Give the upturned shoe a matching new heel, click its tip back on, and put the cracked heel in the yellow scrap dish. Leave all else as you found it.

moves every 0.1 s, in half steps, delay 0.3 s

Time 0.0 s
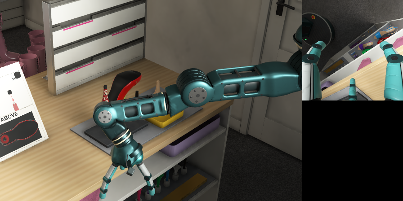C531 R493742531499600500407500536148t500416653i573542653m427542653e539665547

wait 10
B505500500
B517500500
B529500500
B532500499
B523500499
hold
hold
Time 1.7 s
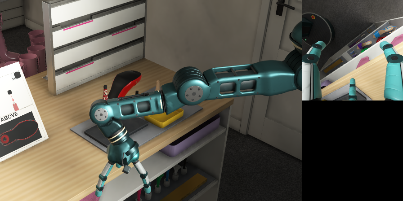C531 R488741533499600500407499536148t500416653i573542653m427542653e533665550

hold
hold
hold
hold
hold
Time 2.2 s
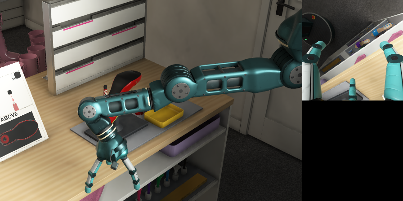C531 R482741536499600500407499536148t500416653i573542653m427542653e528665552

hold
hold
R500498503500508500500t500505500i496498500m504498500
R491500511500516500500t500510500i491495500m509495500
R486498517502524499500t500511500i490494500m510494500
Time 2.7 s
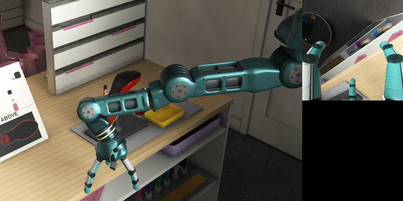C531 R481742537500600500407500536148t500416653i573542653m427542653e528665552

R484494519502530499500t500509500i491495500m509495500
R487494519502536499500t500506500i491495500m509495500
R487492522502538499500t500505500i491495500m509495500
R484492521502538499500t500505500i491495500m509495500
R484492521500538497500t500507500i491495500m509495500
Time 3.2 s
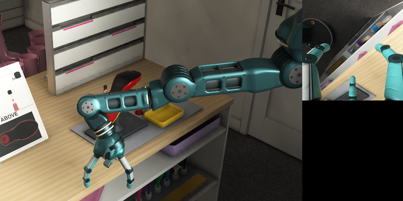C531 R479741540500600501414500551126t500428653i562536653m438536653e528667555

R484492521500538497500t500508500i491495500m509495500e501518523
R485490523500538497500t500508500i490494500m510494500e500524521
R485488523500538497500t500508500i490494499m510494499e504522520
R487488522500538497500t500508500i490494494m510494494
R487488522500538497500t500508500i490494489m510494489
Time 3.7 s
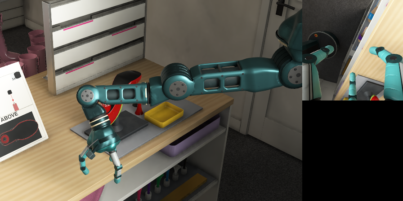C531 R475739545503600502438500579098t500439653i548528653m452528653e528669561

R487488522502536499500t500509500i489494486m511494486
R485486523502538499500t500512493i490494490m510494490
R487484522500538500500t500512489i491495495m509495495
R487482522501538502500t500511486i492495498m508495498
R489484525503538503500t500511490
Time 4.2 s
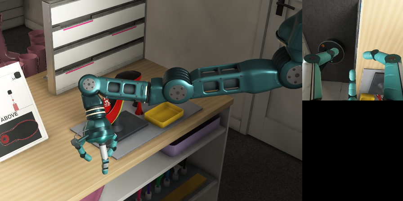C531 R472735551506600501470501595062t500452653i530518642m470518642e529675567

R489482525504536507500t500509495i495497500m505497500
R491480526503536510500t500507498
R495478528505536512500t500505500
R496478529504534515500t500504500
R500478531504534517500i500500499m500500499
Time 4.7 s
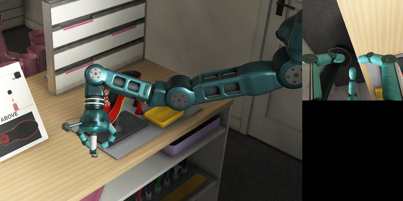C531 R468731558504600500506499600032t500471637i519511637m481511637e532684570

R504476533506532519500t500503499i497498498m503498498
R507472536507530520500t500503500i501500500m499500500
R509470539507530523500
R515470542503530526500
R519468544503528526500
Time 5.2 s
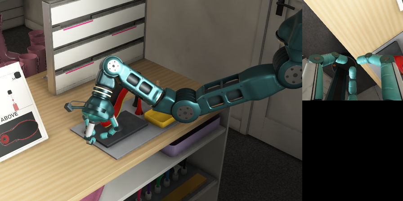C531 R467724566490599505538499592024t500477637i517510636m483510636e538697573

R523466549503526526500
R527464553502526527500
R531464558500526528500
R532462562500524528500
R536460567498522528500
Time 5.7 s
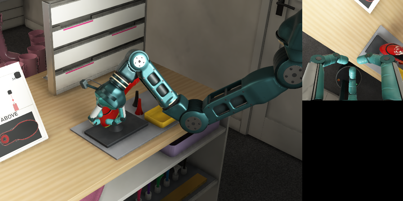C531 R471715578469594514561508579024t500480637i518510637m482510637e547708576

R539458571496522529500
R542460574495522528500
R541462573494518526500
R532470559492512522500
R523480543493508514500
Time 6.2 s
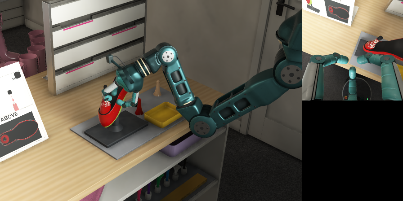C531 R480704596448583522572529563024t500480637i518510637m482510637e557717583

R511490522495504507500
R502496506
hold
hold
R491504505498500494500
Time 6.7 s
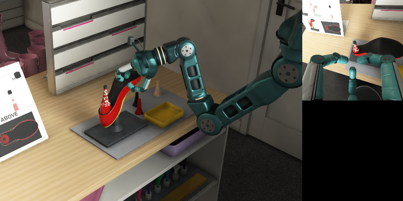C531 R487697610437574523572545553024t500480637i518510637m482510637e564720591

R483506511497500487500
R478504514494500481500
R475506513491500474500
R475506513488500471500
R475504513489500468500
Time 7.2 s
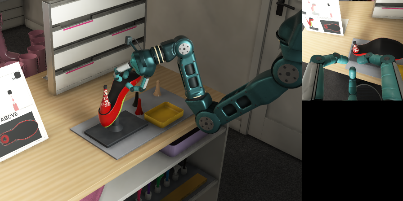C531 R486697611440577522574542552024t500480637i518510637m482510637e562718592

R476504515489500468500
R476504515489498468500
R474506516489498468500
R473506515490500469500
R473506515490500472500
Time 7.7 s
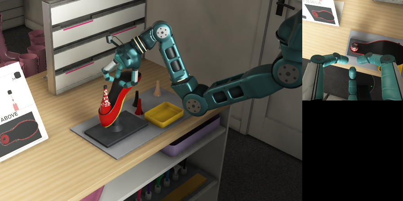C531 R479699615465593513584525549024t500480637i518510637m482510637e550703598

R475506513491500474500
R478506514493500480500
R482504510494500487500
R490502506496500493500
hold
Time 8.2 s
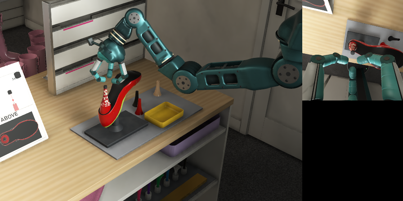C531 R473701619493600503588505548024t500480637i518510637m482510637e540683601

hold
hold
R500514500
R501528502
R501534502
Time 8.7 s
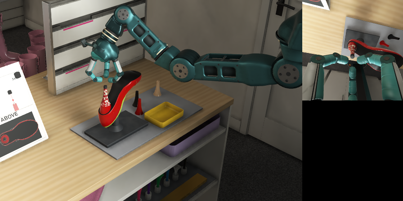C531 R471702620500600500588500548024t500480637i518510637m482510637e538676602

R500530500
R500522500
R500514500
R502508499
hold
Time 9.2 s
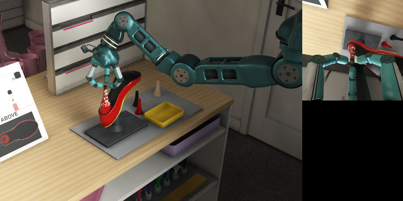C531 R471708620500600500588500548024t500480637i518510637m482510637e539680602

R500500500
hold
Rt500503500i497499500m503499500
Rt500505500i496497500m504497500
Rt500505500
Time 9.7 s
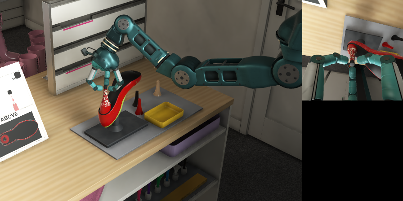C531 R471710620500600500588500548024t500480637i518510637m482510637e539681602

Rt500504500i495497500m505497500
Rt500504500i495497500m505497500
Rt500499500i495497500m505497500
Ri495497500m505497500
Rt500504497i495497496m505497496
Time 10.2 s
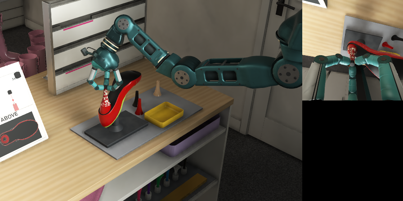C531 R471710620500600500588500548012t500485637i513507637m487507637e539681602

Rt500512492i487493488m513493488
Rt500517488i481489480m519489480
Rt500517487i480488479m520488479
R500494500i480489480m520488480
R500488500
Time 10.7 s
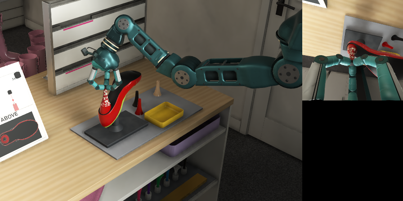C531 R471711620500600500588500548007t500487636i509505636m491505636e539681602

R500482500
R500478500
R502480499
R500488500i481489482m520489481
hold
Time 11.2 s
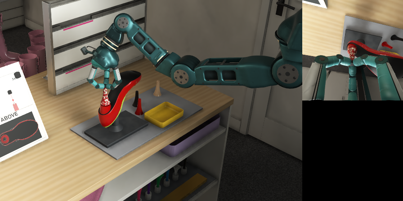C531 R471708620500600500588500548006t500487636i509505636m490506636e539681602

hold
R500500500
hold
hold
Ri481490483m520489481
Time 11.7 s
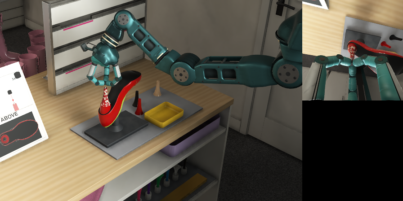C531 R471706620500600500588500548005t500487635i508505635m491505635e539679602

R500494497501500502500t500513490i485492488m516491486
R501484492t500511493i488494492m513493490
R502480477504500507500t500509494i491496494m511495492
R502482456506500516500t500508495i492497495m509496493
R504494436508500525500t500507495i494498496m508496494
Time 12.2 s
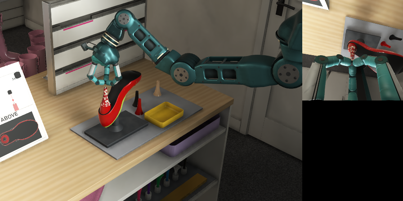C531 R471705620499600501588500548005t500487635i508505635m491505636e539679602

R503506426507500530500t500506496i494498497m507497495
R502524422506500535500i495499498m507497495
R499540422505500537500t500506496i496499498m506497495
R497560429503500534500i496499498m506498495
R495580439499500527500t500505496i496500499m506498496
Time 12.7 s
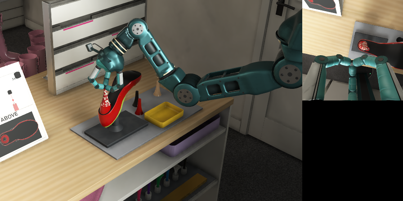C531 R471703605478597507586516548006t500487636i509505635m490506636e542694594

R491596450497500515500i496500499m506498496
R487602463496502501500i497500499m506498496
R485604476494502487500t500504497i499501500m504499497
R484602487494502474500i498501500m504499497
R483594496494500465500i497500500m505498497
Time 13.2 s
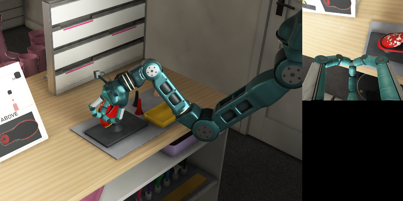C531 R469724588456590507580536548007t500487636i509505635m490506636e557718580

R484584503495500463500t500505497i497500500m506498497
R487578506494502465500i496500499m506498496
R490570506494502468500t500505496i497500499m506498496
R492558506497500474500i497500499m506498496
R495544507498500486500i497500499m506498496
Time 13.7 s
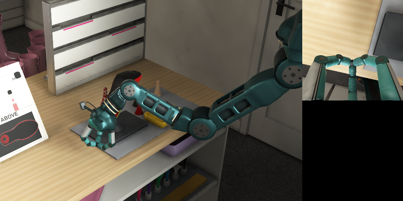C531 R465750586483599503588514546007t500487636i509505636m490506636e554715578

R498532504499500493500i497500499m506498496
R501522502t500505497i497500500m505499497
R500512500t500504498i498500500m504499498
Ri498500500m504499498
R500502500i498500500m504499497
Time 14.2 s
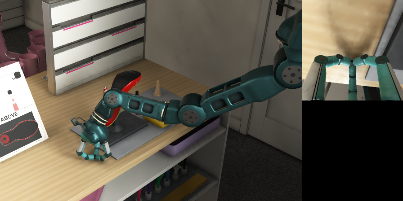C531 R464763587500600500589500545007t500487636i509505635m490506636e544704580

Rt500504497i498500500m504499497
Ri498500500m504499497
R500502500500502500500t500502499i499500500m502500499
R500502500500504500500t500500501m500500501
Rt500499500i501501500m499500500
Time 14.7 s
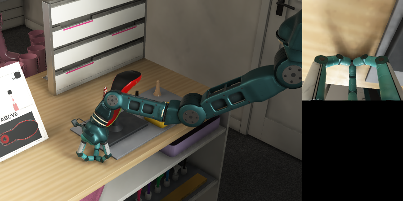C531 R464764587500600500589500545007t500487636i509505635m490506636e544704580

R500502500500498500500t500498500i502501500m499501500
Rt500497499i503502500m498501499
R500500500500498500500t500497500i503502501m497502500
Rt500493500i508505501m492504500
Rt500494501i509505502m494503501
